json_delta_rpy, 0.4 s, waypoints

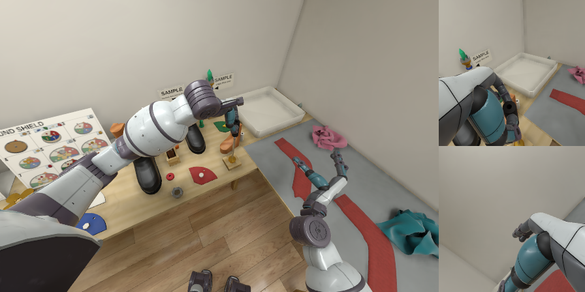R 528 -273 1034, 96 27 2, 27 -96 11, 119, tips 21 -14 152, 30 130 154, 6 130 155. L 622 38 1052, 4 -39 -92, -100 -9 0, 12, tips 24 -35 133, 27 -78 136, 9 -56 78. Base. Camera 149 15 1501, 61 12 -78, 20 -98 0

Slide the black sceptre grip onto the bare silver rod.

{"right": {"position": {"x": 0.1, "y": -0.2, "z": -0.1}, "thumb": {"thumb_x": 0.0, "thumb_y": 0.1, "thumb_z": 0.0}, "index": {"index_x": 0.0, "index_y": -0.1, "index_z": 0.0}}, "left": {"position": {"x": 0.2, "y": -0.2, "z": -7.1}, "grip": 0.00, "thumb": {"thumb_x": 0.3, "thumb_y": -7.4, "thumb_z": -2.6}, "index": {"index_x": 1.4, "index_y": 9.0, "index_z": -4.0}, "middle": {"middle_x": 0.0, "middle_y": 0.0, "middle_z": -0.1}}, "base": {"forward": 0.2, "left": 0.0, "turn_left": 0.0}}
